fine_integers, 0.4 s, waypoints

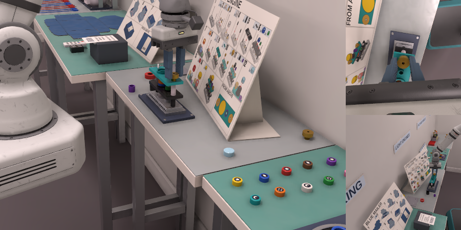R 454 -32 120, 0 0 -100, -100 1 0, 24. Base. Camera -191 -827 481, 57 70 -42, 78 -62 2
45415,-3174,11966,22130,-22263,70,2379,0,0,0

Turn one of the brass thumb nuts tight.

45497,-3128,11884,10256,-29732,-16,1722,-5,0,-4
